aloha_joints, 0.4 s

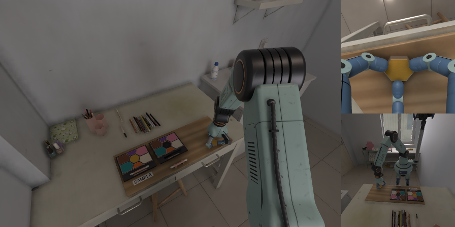R joints 31 34 103 10 34 -89, 400 -257 765, 0 0 -100, 64 77 0, 35, tips 0 -25 133, 22 13 133, -22 13 133. Torso joints 193. Base. Camera 50 172 1447, 65 -33 -68, -46 -89 0
[0.534, 0.598, 1.800, 0.170, 0.588, -1.550, 0.24, 0.000, -0.025, 0.133, 0.022, 0.013, 0.133, -0.022, 0.013, 0.133, 0.193, 0.000, 0.000, 0.000]

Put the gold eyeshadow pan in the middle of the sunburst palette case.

[0.529, 0.565, 1.802, 0.160, 0.619, -1.533, 0.14, 0.000, -0.024, 0.131, 0.018, 0.010, 0.130, -0.017, 0.010, 0.130, 0.193, 0.000, 0.000, 0.000]
